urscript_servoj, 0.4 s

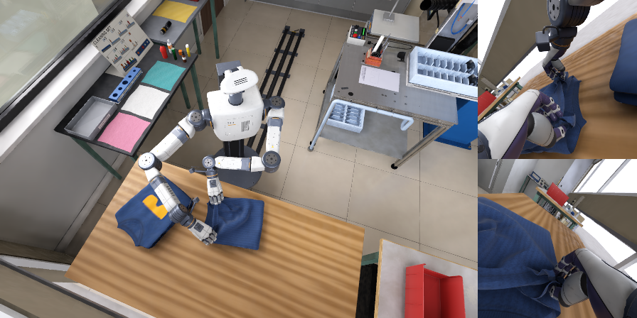R joints 73 58 -75 85 107 -41 -33, 653 -262 49, 21 21 -96, 66 69 30, 17, tips 15 32 124, 21 63 125, 4 64 125, -13 63 121, -28 65 110. L joints 83 -16 -94 92 30 -102 101, 468 -217 47, 30 -1 -96, -95 3 -30, 16, tips 15 -32 124, 21 -63 125, 4 -63 125, -13 -63 122, -28 -64 109. Torso joints 556. Base. Camera 927 -165 1333, -47 9 -88, 21 98 -1
servoj([1.2795, 1.0207, -1.3009, 1.4853, 1.8723, -0.7148, -0.5727]) # right
rq_move(211) # right
set_thumb([0.015, 0.032, 0.124]) # right
set_index([0.021, 0.063, 0.125]) # right
set_middle([0.004, 0.064, 0.125]) # right
set_ring([-0.013, 0.063, 0.121]) # right
set_little([-0.028, 0.065, 0.110]) # right
servoj([1.4494, -0.2740, -1.6398, 1.5998, 0.5312, -1.7738, 1.7615]) # left
rq_move(212) # left
set_thumb([0.015, -0.032, 0.124]) # left
set_index([0.021, -0.063, 0.125]) # left
set_middle([0.004, -0.063, 0.125]) # left
set_ring([-0.013, -0.063, 0.122]) # left
set_little([-0.028, -0.064, 0.109]) # left
set_torso([0.556])
set_base([0.000, 0.000, 0.0000])

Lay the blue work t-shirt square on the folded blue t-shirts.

servoj([1.2969, 1.0169, -1.3014, 1.4825, 1.8648, -0.7391, -0.5534]) # right
rq_move(163) # right
set_thumb([0.015, 0.022, 0.124]) # right
set_index([0.021, 0.072, 0.126]) # right
set_middle([0.004, 0.072, 0.125]) # right
set_ring([-0.013, 0.072, 0.122]) # right
set_little([-0.028, 0.075, 0.110]) # right
servoj([1.4564, -0.2722, -1.6185, 1.5988, 0.5488, -1.7786, 1.7460]) # left
rq_move(168) # left
set_thumb([0.015, -0.023, 0.125]) # left
set_index([0.021, -0.071, 0.125]) # left
set_middle([0.004, -0.070, 0.126]) # left
set_ring([-0.013, -0.071, 0.122]) # left
set_little([-0.028, -0.073, 0.109]) # left
set_base([0.000, 0.000, -0.0002])
